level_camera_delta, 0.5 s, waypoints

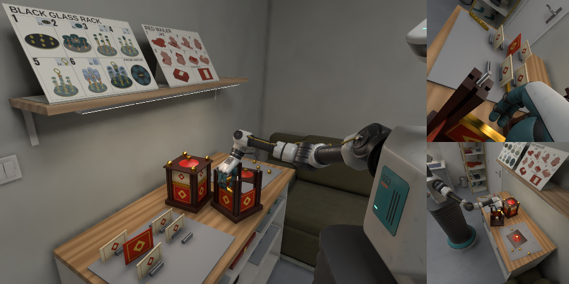R 70 568 1001, -2 100 -2, -76 -3 -64, 24, tips 15 28 124, 24 66 126, 7 67 125, -10 41 64, -22 39 58. Base. Camera 724, 0 33 94, 100 0 0

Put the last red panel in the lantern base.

R500417500500500500500t500500500i500500500m500501500r500499501l500500501 B500500500
